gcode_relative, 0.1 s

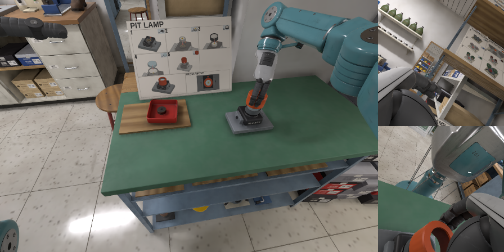R 562 -353 122, 0 0 -100, -77 64 0, 53, tips 15 11 124, 21 79 125, 4 79 125. L 513 103 402, 44 -90 -7, -86 -40 -31, 96, tips 15 12 123, 21 -106 124, 4 -106 125. Base. Camera 201 -21 453, 65 -18 -73, -27 -96 0

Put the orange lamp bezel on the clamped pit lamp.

T1 G91 G1 X-0.3 Y0.0 Z-3.0 A0.0 B0.0 C0.0 S37.8
